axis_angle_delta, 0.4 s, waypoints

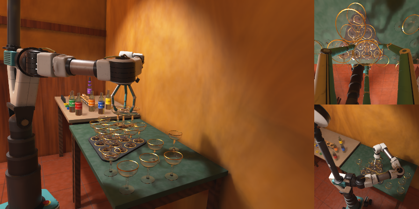R 455 -280 248, 0 0 -100, -73 -68 0, 81, tips 0 -47 199, 42 24 199, -39 23 199. Base. Camera -309 -1207 534, 74 65 -20, 67 -74 7

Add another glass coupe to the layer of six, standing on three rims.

position: -0.1 0.1 -1.7; gripper: 6.7; thumb: 0.0 1.1 -0.1; index: -1.6 -1.0 -0.3; middle: 1.3 -0.7 -0.2
base: 0.0 0.0 0.0
